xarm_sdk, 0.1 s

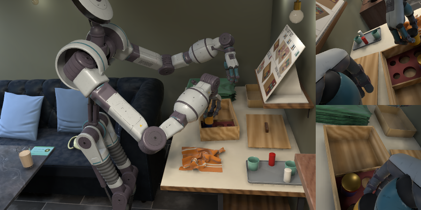R 590 104 153, -26 -8 -96, 54 81 -22, 40, tips 21 27 153, 30 87 155, 6 88 154. L 716 379 254, 0 0 -100, -37 93 0, 30, tips 21 -33 153, 30 -83 155, 6 -83 155. Base. Camera 677 -1516 1025, -21 87 -44, 98 18 -9
right.set_servo_cartesian([590.0, 103.8, 153.2, -167.3, -9.7, 144.2])
right.set_gripper_position(289)
right.move_thumb(21.5, 26.8, 153.2)
right.move_index(29.8, 87.2, 154.6)
right.move_middle(5.5, 88.3, 154.1)
left.set_servo_cartesian([716.4, 378.6, 253.8, 179.9, -0.1, -158.0])
left.set_gripper_position(213)
left.move_thumb(21.4, -33.2, 153.1)
left.move_index(29.8, -83.4, 154.8)
left.move_middle(5.9, -83.3, 154.5)
base.move(0.0, 0.0, 0.0)

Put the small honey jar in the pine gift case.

right.set_servo_cartesian([585.9, 109.7, 151.1, -167.6, -9.6, 144.9])
right.set_gripper_position(183)
right.move_thumb(22.6, 39.1, 150.5)
right.move_index(29.3, 76.9, 152.4)
right.move_middle(6.4, 84.5, 153.1)
left.set_servo_cartesian([716.4, 378.3, 253.5, 180.0, -0.1, -158.0])
left.set_gripper_position(214)
left.move_thumb(21.5, -33.0, 153.1)
left.move_index(29.8, -83.6, 154.8)
left.move_middle(5.9, -82.6, 154.5)
base.move(0.0, -0.1, 0.0)
